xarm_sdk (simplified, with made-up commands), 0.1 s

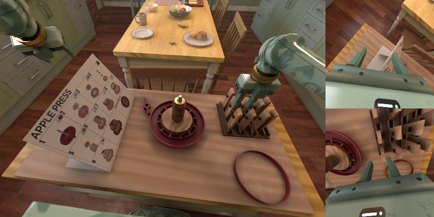R 528 -253 205, 0 2 -100, 6 -100 -2, 40. L 557 424 335, 52 24 -82, 43 -90 1, 72. Base. Head 7 52. Camera 161 8 598, 62 7 -78, 12 -99 0
right.set_servo_cartesian([528.0, -252.5, 204.9, -179.0, 0.2, 3.7])
right.set_gripper_position(307)
left.set_servo_cartesian([556.8, 423.7, 334.8, 179.5, -35.0, 25.6])
left.set_gripper_position(558)
base.move(0.0, 0.0, 0.0)
head.move(6.8, 51.7)

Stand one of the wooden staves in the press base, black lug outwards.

right.set_servo_cartesian([528.3, -263.1, 194.4, -179.3, 0.1, 2.5])
left.set_servo_cartesian([556.8, 424.1, 334.2, 179.5, -34.9, 25.6])
base.move(0.1, 0.0, 0.0)
